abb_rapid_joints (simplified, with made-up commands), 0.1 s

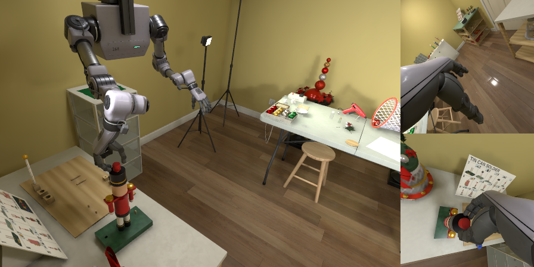R joints 54 5 49 -14 -108 103, 637 -370 361, 12 32 -94, -34 -87 -35, 38, tips 15 20 124, 23 73 125, 5 73 125, -11 40 66, -27 37 59. L joints -38 22 132 0 -52 15, 306 344 240, 10 12 -99, -99 6 -9, 96, tips 15 12 123, 26 -105 124, 5 -106 125, -16 -106 122, -40 -102 103. Torso joints 774. Base. Camera 1290 -635 898, -60 61 -51, 68 73 7
T_ROB_R: MoveAbsJ [54.4,5.4,48.7,-13.5,-108.0,103.2], v10, fine, tool0;
T_ROB_R: g_MoveTo 38.0;
T_ROB_R: Set_thumb [15.0,20.1,124.0];
T_ROB_R: Set_index [22.9,73.3,125.1];
T_ROB_R: Set_middle [5.0,72.9,125.4];
T_ROB_R: Set_ring [-11.3,40.3,65.8];
T_ROB_R: Set_little [-27.0,37.4,59.4];
T_ROB_L: MoveAbsJ [-38.1,22.4,131.8,0.5,-51.8,15.3], v10, fine, tool0;
T_ROB_L: g_MoveTo 96.0;
T_ROB_L: Set_thumb [15.0,12.0,123.1];
T_ROB_L: Set_index [25.9,-105.4,124.4];
T_ROB_L: Set_middle [5.0,-106.2,125.3];
T_ROB_L: Set_ring [-16.1,-106.3,121.7];
T_ROB_L: Set_little [-39.7,-102.0,103.2];
Set_torso [773.9];
Set_base [0.0,0.0,0.0];

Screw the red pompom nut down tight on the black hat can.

T_ROB_R: MoveAbsJ [51.1,6.0,55.1,-13.1,-103.0,76.0], v300, fine, tool0;
T_ROB_R: g_MoveTo 37.7;
T_ROB_R: Set_thumb [15.1,20.0,124.0];
T_ROB_R: Set_index [23.0,72.6,125.0];
T_ROB_R: Set_middle [5.0,72.8,125.5];
T_ROB_R: Set_ring [-11.5,40.2,65.3];
T_ROB_R: Set_little [-27.2,37.4,59.3];
Set_base [0.2,-0.2,0.0];
